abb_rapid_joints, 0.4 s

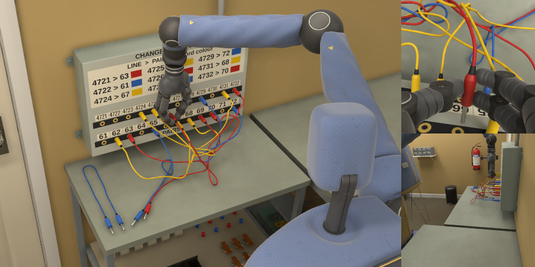R joints 119 15 -121 76 -74 31 53, 917 -79 214, 3 0 -100, -9 100 0, 8, tips 0 -15 176, 15 17 178, -15 15 177. Torso joints 596. Base. Camera -484 616 1312, 70 -40 -60, -48 -88 3
MoveAbsJ [119.2,15.0,-121.0,75.9,-74.1,31.0,53.0], vmax, fine, tool0;
g_MoveTo 8.4;
Set_thumb [0.0,-15.1,176.0];
Set_index [15.2,16.8,177.8];
Set_middle [-15.2,14.8,177.5];
Set_torso [596.2];
Set_base [0.0,0.0,0.0];

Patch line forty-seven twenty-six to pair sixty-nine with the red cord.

MoveAbsJ [119.0,15.1,-120.9,75.8,-73.7,30.4,53.1], vmax, fine, tool0;
g_MoveTo 0.0;
Set_thumb [0.0,4.7,167.1];
Set_index [15.2,0.0,171.0];
Set_middle [-15.2,-0.1,171.5];
